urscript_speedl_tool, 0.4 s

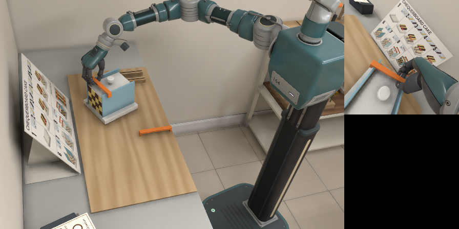R -218 962 1195, 2 100 -2, -74 1 -67, 14, tips 15 32 125, 24 61 126, 6 61 125, -10 42 56, -22 41 51. Base. Camera 1128, 7 68 73, 100 -10 0

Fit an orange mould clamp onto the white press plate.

speedl(in_tool([0.000, 0.000, 0.000, 0.00, 0.00, 0.00]), a=5)
rq_move(179)
set_thumb([-0.001, -0.021, 0.000])
set_index([0.001, 0.024, 0.001])
set_middle([0.000, 0.021, 0.001])
set_ring([0.000, -0.004, 0.007])
set_little([-0.002, 0.002, 0.005])
set_base([0.000, 0.000, 0.000])
